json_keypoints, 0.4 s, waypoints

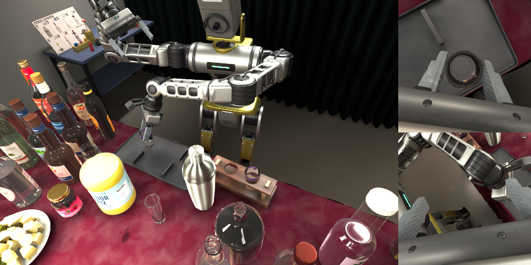R 281 -250 364, 32 75 -58, 83 -52 -20, 110. L 419 -222 69, 28 -33 -90, -77 -64 0, 48. Base. Camera 965 272 694, -66 -31 -68, -35 93 -9
{"right": {"points": [242.7, -339.9, 433.7, 227.2, -216.5, 377.5, 335.4, -283.5, 350.9]}, "left": {"points": [385.3, -181.9, 176.9, 392.8, -243.7, 68.9, 444.7, -200.4, 68.9]}, "base": [0.0, 0.0, 0.000]}

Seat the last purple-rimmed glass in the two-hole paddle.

{"right": {"points": [242.8, -340.0, 433.6, 227.3, -216.6, 377.4, 335.5, -283.6, 350.8]}, "left": {"points": [385.2, -181.4, 189.8, 393.8, -242.8, 82.0, 443.6, -201.1, 81.8]}, "base": [-0.1, 0.0, 0.000]}
